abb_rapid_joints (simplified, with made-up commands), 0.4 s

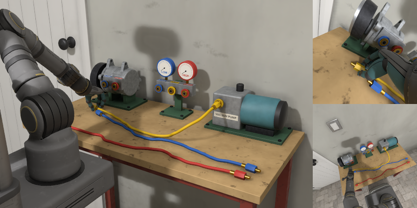R joints -85 42 -54 114 -12 5 80, 487 251 14, 18 18 -97, 96 -26 13, 10, tips 12 27 104, 18 50 105, 3 48 105. Torso joints 486. Base. Camera -489 -689 513, 78 53 -35, 55 -83 -2
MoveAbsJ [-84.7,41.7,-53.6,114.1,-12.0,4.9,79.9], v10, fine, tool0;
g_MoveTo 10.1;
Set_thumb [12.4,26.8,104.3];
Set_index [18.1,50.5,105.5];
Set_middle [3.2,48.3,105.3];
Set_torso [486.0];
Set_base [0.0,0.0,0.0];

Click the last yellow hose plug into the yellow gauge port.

MoveAbsJ [-86.5,37.5,-55.6,114.6,-13.0,8.9,78.5], v50, fine, tool0;
g_MoveTo 0.0;
Set_thumb [15.4,52.7,93.3];
Set_index [16.2,32.3,98.5];
Set_middle [4.3,39.5,101.4];
Set_base [0.2,-0.1,0.0];
